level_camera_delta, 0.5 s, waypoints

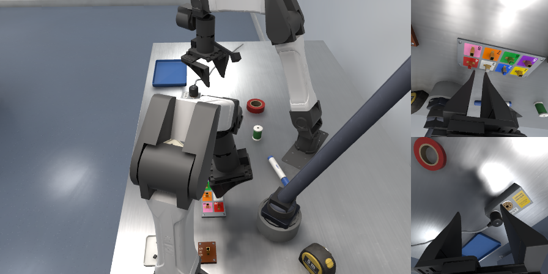R 33 572 947, -1 100 0, -64 0 -77, 75. L 31 645 538, 25 97 0, -4 1 100, 18. Camera 687, 0 66 76, 100 0 0

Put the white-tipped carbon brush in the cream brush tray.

R500500500 L500507514501500499500
